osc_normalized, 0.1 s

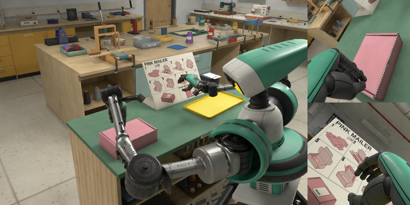R 614 -408 139, 76 -20 -62, 61 -14 78, 36, tips 15 22 124, 21 72 125, 4 72 125, -13 73 122, -27 75 109. L 545 202 178, 3 -5 -100, -58 81 -6, 0, tips 15 -41 124, 22 -51 126, 4 -50 125, -12 -51 122, -27 -53 109. Base. Camera -122 908 734, 53 -73 -43, -81 -58 0

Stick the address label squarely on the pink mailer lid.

[0.000, 0.000, 0.000, 0.000, 0.000, 0.000, 0.26, 0.000, 0.000, 0.000, 0.000, 0.000, 0.000, 0.000, 0.000, 0.000, 0.000, 0.000, 0.000, 0.000, 0.000, 0.000, 0.000, 0.000, 0.000, 0.000, 0.000, 0.000, 1.00, 0.000, 0.000, 0.000, 0.000, 0.000, 0.000, 0.000, 0.000, 0.000, 0.000, 0.000, 0.000, 0.000, 0.000, 0.000, -0.026, -0.134, -0.004]
